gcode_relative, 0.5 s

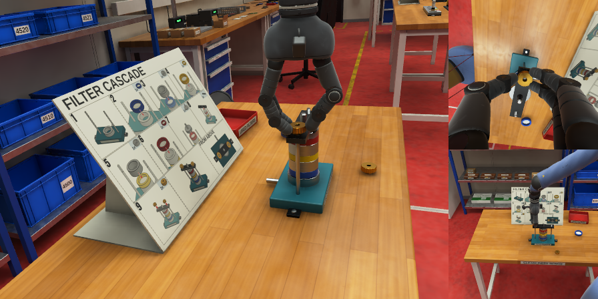R 827 -33 1012, 0 0 -100, 93 -38 0, 21, tips 0 -22 176, 15 21 178, -15 23 178. Base. Camera 1040 574 1254, -11 -90 -41, -98 16 -9

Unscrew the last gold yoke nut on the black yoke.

G91 G1 X0.8 Y0.6 Z1.6 A0.1 B0.1 C-30.1 S27.2
M100 (thumb) 0.0 -11.4 3.3
M100 (index) 0.0 11.9 3.4
M100 (middle) 0.0 10.4 2.7
